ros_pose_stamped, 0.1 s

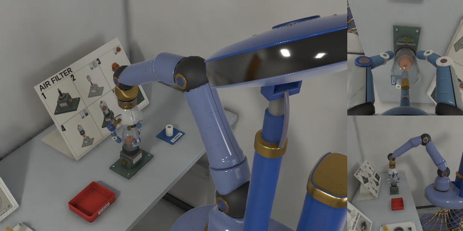R 522 -97 111, -1 2 -100, 90 -43 -2, 57, tips 0 -37 146, 31 18 146, -32 18 146. Base. Camera -275 736 1138, 46 -63 -63, -81 -59 0
pose: {position: {x: 0.5221, y: -0.0971, z: 0.1115}, orientation: {x: -0.845, y: -0.535, z: 0.000, w: 0.010}}
gripper: {position: 0.0569}
thumb: {thumb_x: 0.0000, thumb_y: -0.0365, thumb_z: 0.1461}
index: {index_x: 0.0314, index_y: 0.0182, index_z: 0.1460}
middle: {middle_x: -0.0317, middle_y: 0.0181, middle_z: 0.1464}
base: {forward: 0.0000, left: 0.0000, turn_left: 0.000}

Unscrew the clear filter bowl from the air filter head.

pose: {position: {x: 0.5222, y: -0.0971, z: 0.1112}, orientation: {x: -0.953, y: -0.302, z: 0.002, w: 0.009}}
gripper: {position: 0.0571}
thumb: {thumb_x: 0.0000, thumb_y: -0.0361, thumb_z: 0.1458}
index: {index_x: 0.0315, index_y: 0.0182, index_z: 0.1459}
middle: {middle_x: -0.0311, middle_y: 0.0186, middle_z: 0.1463}
